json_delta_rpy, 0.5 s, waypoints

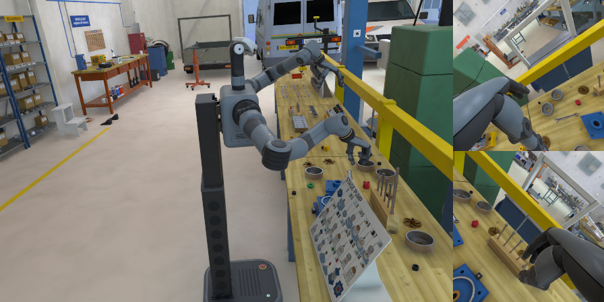R 531 -260 306, 4 2 -100, 99 10 4, 23, tips 16 27 124, 25 67 125, 6 67 124, -13 40 67. L 545 183 544, 0 0 -100, -100 0 0, 96, tips 17 13 122, 29 -106 123, 6 -107 125, -18 -107 121. Base. Camera -37 -1557 933, 0 92 -38, 100 -3 -7

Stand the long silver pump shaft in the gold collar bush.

{"right": {"position": {"x": 143.2, "y": -89.6, "z": 32.9}, "rotation": {"roll": -0.6, "pitch": -3.0, "yaw": 30.9}, "grip": 0.25, "thumb": {"thumb_x": 0.0, "thumb_y": -0.4, "thumb_z": 0.1}, "index": {"index_x": -0.1, "index_y": 0.2, "index_z": 0.0}, "middle": {"middle_x": 0.0, "middle_y": 0.2, "middle_z": 0.1}, "ring": {"ring_x": 0.0, "ring_y": 0.0, "ring_z": 0.1}}, "left": {"position": {"x": 0.1, "y": -0.1, "z": -0.1}}}
